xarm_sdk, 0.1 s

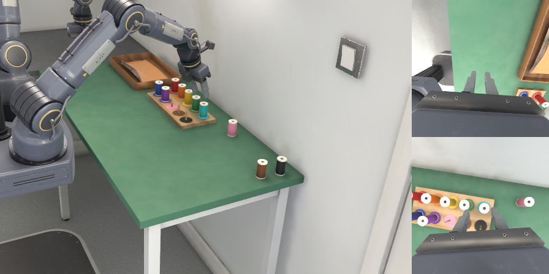R 642 -38 894, 37 10 -93, 25 -97 0, 50. L 351 349 932, 0 0 -100, 100 0 0, 20. Base. Camera -163 -1472 1617, 44 76 -48, 88 -48 6
right.set_servo_cartesian([642.4, -37.8, 894.2, -179.9, -22.2, 14.5])
right.set_gripper_position(386)
left.set_servo_cartesian([351.0, 349.3, 932.3, 180.0, 0.2, 89.9])
left.set_gripper_position(154)
base.move(0.0, 0.0, 0.0)

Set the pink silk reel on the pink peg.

right.set_servo_cartesian([658.5, -85.0, 892.3, -180.3, -23.1, 9.7])
left.set_servo_cartesian([350.9, 349.3, 932.3, 180.0, 0.1, 89.9])
base.move(0.1, 0.1, 0.0)
